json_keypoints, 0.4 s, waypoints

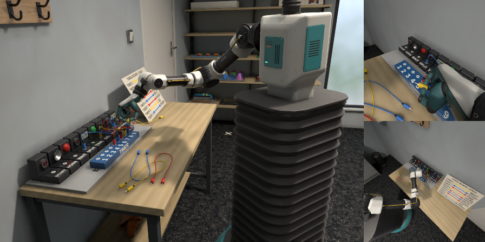R 500 -443 861, 15 39 -91, 93 -37 0, 1, tips 19 35 106, 18 56 108, 7 45 63, -10 43 56, -22 42 51. Base. Camera 898 749 1307, -47 -82 -34, -86 50 -3
{"arm": {"points": [482.3, -489.8, 969.5, 490.5, -439.0, 860.5, 510.4, -446.8, 860.5], "thumb": [18.6, 34.5, 106.1], "index": [18.5, 56.2, 108.1], "middle": [6.7, 45.4, 62.8], "ring": [-10.1, 43.2, 55.7], "little": [-21.9, 41.7, 50.5]}, "base": [0.0, 0.0, 0.000]}

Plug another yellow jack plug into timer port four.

{"arm": {"points": [482.1, -490.6, 969.5, 490.6, -439.5, 860.8, 509.3, -446.7, 860.8], "thumb": [19.9, 43.9, 101.2], "index": [20.8, 47.9, 102.8], "middle": [6.7, 45.2, 62.5], "ring": [-10.6, 43.7, 55.1], "little": [-21.5, 41.6, 50.5]}, "base": [48.9, 44.4, 0.197]}
